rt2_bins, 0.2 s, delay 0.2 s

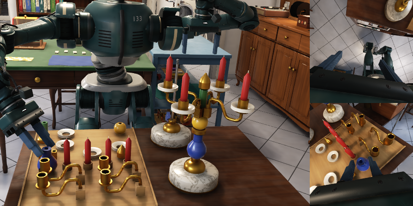R 664 -254 81, 33 58 -74, 87 -50 0, 40. L 260 282 252, 0 0 -100, 0 -100 0, 110. Base. Camera 1524 -162 543, -91 21 -36, 19 98 7

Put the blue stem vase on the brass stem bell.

0 128 128 128 128 128 128 162 128 128 128 128 128 128 0 128 128 128
